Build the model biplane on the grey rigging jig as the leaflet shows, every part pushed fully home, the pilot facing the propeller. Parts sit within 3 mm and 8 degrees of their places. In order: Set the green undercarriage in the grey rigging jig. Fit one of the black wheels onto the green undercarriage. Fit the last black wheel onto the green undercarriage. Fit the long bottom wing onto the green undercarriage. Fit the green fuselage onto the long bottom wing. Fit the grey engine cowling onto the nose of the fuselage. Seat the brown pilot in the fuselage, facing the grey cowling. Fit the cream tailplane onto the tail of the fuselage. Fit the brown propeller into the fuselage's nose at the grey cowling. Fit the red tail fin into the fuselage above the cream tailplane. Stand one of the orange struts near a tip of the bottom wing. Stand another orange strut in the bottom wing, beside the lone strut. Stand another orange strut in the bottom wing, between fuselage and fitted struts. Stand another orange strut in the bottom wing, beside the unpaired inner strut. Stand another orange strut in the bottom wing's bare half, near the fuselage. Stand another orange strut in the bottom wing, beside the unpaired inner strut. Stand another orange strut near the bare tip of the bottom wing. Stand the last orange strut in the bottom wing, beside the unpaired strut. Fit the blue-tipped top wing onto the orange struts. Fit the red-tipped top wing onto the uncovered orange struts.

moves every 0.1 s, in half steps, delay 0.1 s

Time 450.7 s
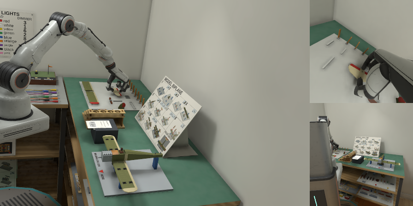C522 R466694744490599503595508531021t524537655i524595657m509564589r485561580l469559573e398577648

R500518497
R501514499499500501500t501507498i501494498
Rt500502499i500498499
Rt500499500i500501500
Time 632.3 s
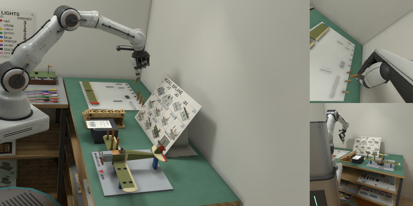C522 R498650711517599498504501600000t521556676i524576678m509564589r485561579l469560572e409563620

R503500407484528518500
R504500405484530518500
R504500402483532517500
R502500405484532516500
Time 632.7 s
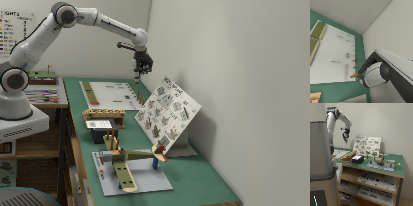C522 R498650691502599486525513596000t521556676i524576678m509564589r485561579l469560572e407559614

R502500408484532516500
R503502409483532514500
R503502409484532513500
R503500412484532510500
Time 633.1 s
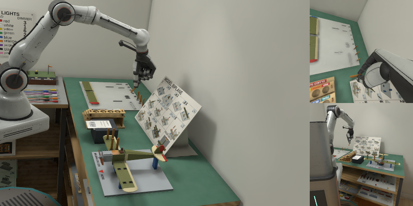C522 R498650671487597478545525586000t521556676i524576678m509564589r485561579l469560572e405556609

R503500409484532510500t504516494
R502502411484534510500
R502502414483534508500
R502500414484532507500
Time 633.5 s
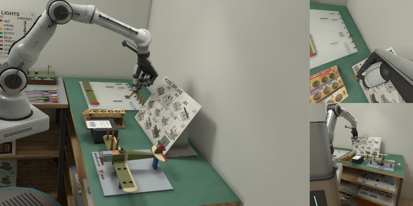C522 R498650651474593473563537568000t522556676i524576678m509564589r485561579l469560572e404555604

R502500414484532507500
R500502412484534507500
R502502411484534504500
R502500411483534503500
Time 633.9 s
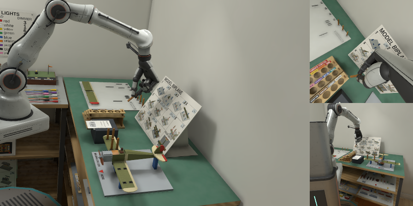C522 R498650633463589473576546546000t522556676i524576678m509564589r485561579l469560572e403553600

R500500412483534503500
R500502415484532501500
R500502415484532501500
R499500417483532500500
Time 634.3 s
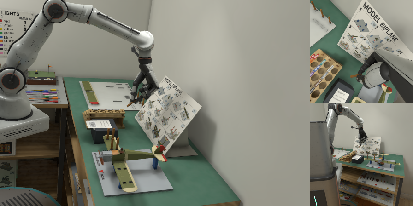C522 R498650614455585474584550520000t522556676i524576678m509564589r485561579l469560572e403553596

R500500418484532499500
R500500415483534497500
R499500417483532497500
R497500418484532496500
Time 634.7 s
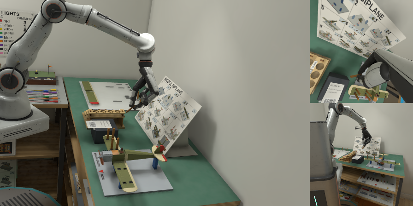C522 R499650596450584477587549492000t522556676i524576678m509564589r485561579l469560572e403552593

R497500418483532494500t505515495
R497500418483532494500
R499500417483532494500
R499502417482532493500
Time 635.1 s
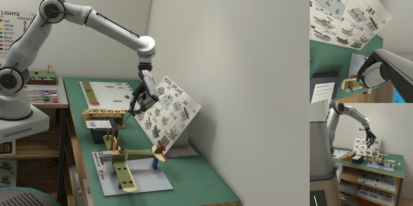C522 R499650578449584481583543465000t522556676i524576678m509564589r485561579l469560572e403552590

R497500418482530493500
R497500418482530490500
R497500418482530490500
R496500419482530490500
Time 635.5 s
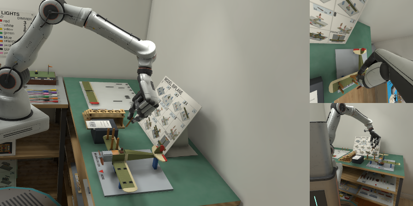C522 R499650560450585483574532441000t522556676i524576678m509564589r485561579l469560572e404553587

R497500421480528489500
R497500421479528487500
R496500419480528486500
R494500421480528486500
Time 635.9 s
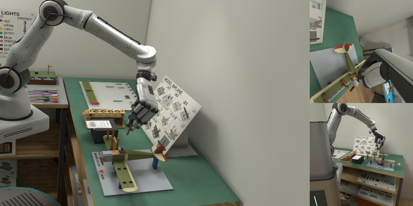C522 R499650543455588482561516423000t522556676i524576678m509564589r485561579l469560572e406554584

R496500422480528486500
R496504425482528487500
R496506425480528489500
R496518431480526489500
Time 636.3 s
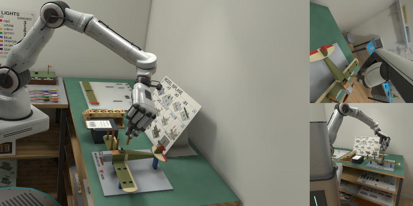C522 R499650526460589480543499410000t522556676i524576678m509564589r485561579l469560572e409556580

R496538445484520490500
R497552460490514493500
R497554477494508497500
R497550492496502499500
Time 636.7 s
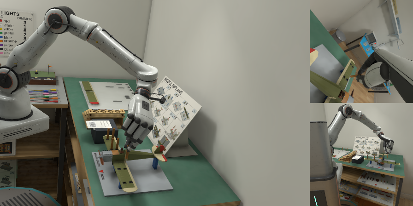C522 R499660516462590478532491406000t522556676i524576678m509564589r485561579l469560572e415560577

R499544499
R499528501
R499510501
hold
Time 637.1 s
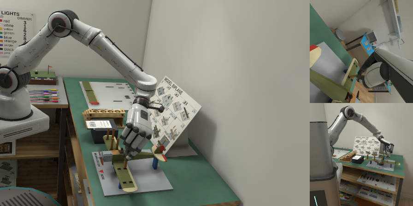C522 R499666516463590477532489406000t522556676i524576678m509564589r485561579l469560572e417562577

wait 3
R496498501
hold
hold
R499498501
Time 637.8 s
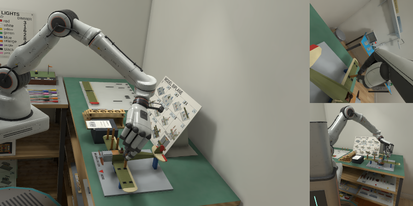C522 R499666516463590477532489406000t522556676i524576678m509564589r485561579l469560572e417562577

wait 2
R499502501500502500500
R499504504
R500504503499502499500
R499500501
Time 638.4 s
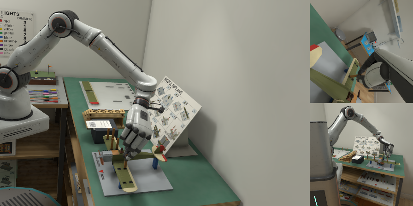C522 R499667516463590477531489406000t522556676i524576678m509564589r485561579l469560572e418562577

hold
hold
R497500500
R499502501
hold
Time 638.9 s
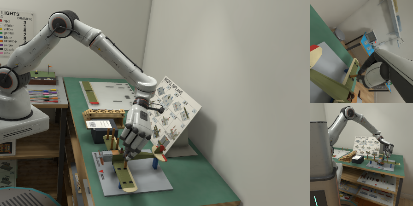C522 R499668516463590477531489406000t522556676i524576678m509564589r485561579l469560572e418563577

hold
R497500500
R497502500
R497504500
hold
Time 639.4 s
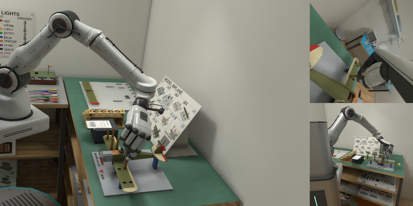C522 R499668516463590477531489406000t522556676i524576678m509564589r485561579l469560572e418563577

hold
R499498501
hold
hold
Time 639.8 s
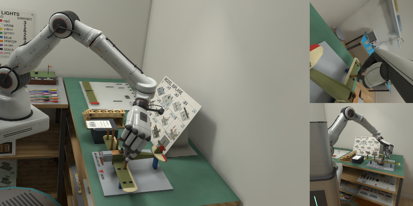C522 R499669516463590477531489406000t522556676i524576678m509564589r485561579l469560572e418563577

hold
R497504500
R497508500
R499506501
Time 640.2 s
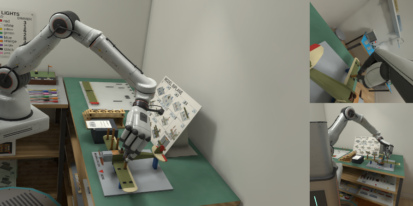C522 R499670516463590477531489406000t522556676i524576678m509564589r485561579l469560572e418563577

R499502501
hold
hold
hold
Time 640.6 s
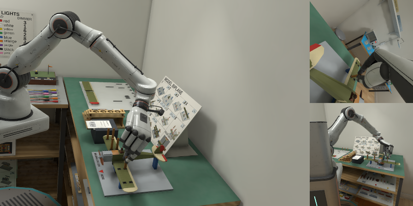C522 R499670516463590477531489406000t522556676i524576678m509564589r485561579l469560572e419563577

R499498501
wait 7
Rt504511496i501489496
Rt501503499i500497499
Rt500499500i500501500r501500500l499500500
